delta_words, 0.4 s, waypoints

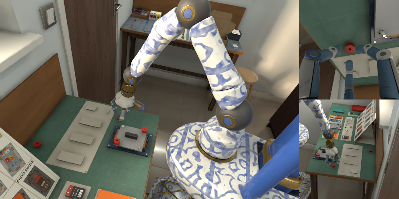R -52 696 656, -17 98 9, -82 -9 -57, 37, tips 0 -26 147, 23 13 146, -23 14 147. Base. Camera 737, 9 66 74, 99 -13 0

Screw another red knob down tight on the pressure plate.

R left 4 down 25 tipaway 0t500500500i500500500m501500500 B500500500
